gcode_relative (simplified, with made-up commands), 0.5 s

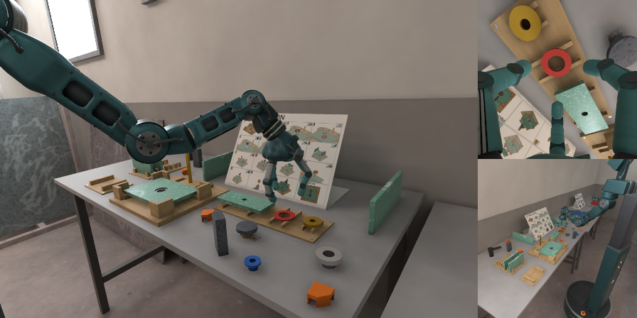R 630 -82 96, 2 0 -100, -77 63 -2, 73, tips 0 -45 152, 39 23 152, -39 22 152. Base. Camera 224 -661 383, 42 87 -26, 89 -45 -7

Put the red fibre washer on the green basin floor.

G91 G1 X-0.3 Y0.2 Z-28.2 A0.1 B1.1 C0.3 S74.0
